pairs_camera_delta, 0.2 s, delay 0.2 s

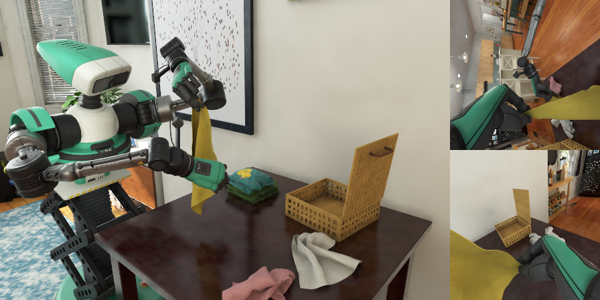R -20 84 983, 16 42 89, 98 6 -21, 0, tips 14 40 125, 25 47 125, 5 47 126, -10 43 56, -22 42 51. L -75 -129 1026, 66 75 5, 28 -31 91, 0, tips 14 -39 125, 24 -49 125, 7 -50 125, -10 -43 56, -22 -42 51. Camera 1352, -3 -95 -32

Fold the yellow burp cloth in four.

R: position x=-5 y=-15 z=-31 rotation rx=-12.3 ry=-2.6 rz=-1.3 thumb thumb_x=+3 thumb_y=+21 thumb_z=-8 index index_x=-4 index_y=-9 index_z=-3 middle middle_x=+0 middle_y=-8 middle_z=-5 ring ring_x=+0 ring_y=+0 ring_z=+0 little little_x=+0 little_y=+0 little_z=+0 | L: position x=-5 y=+0 z=+13 rotation rx=+0.0 ry=+11.8 rz=+3.4 thumb thumb_x=+3 thumb_y=-22 thumb_z=-8 index index_x=-3 index_y=+11 index_z=-5 middle middle_x=-1 middle_y=+8 middle_z=-4 ring ring_x=+0 ring_y=+0 ring_z=+1 little little_x=+0 little_y=+0 little_z=+0
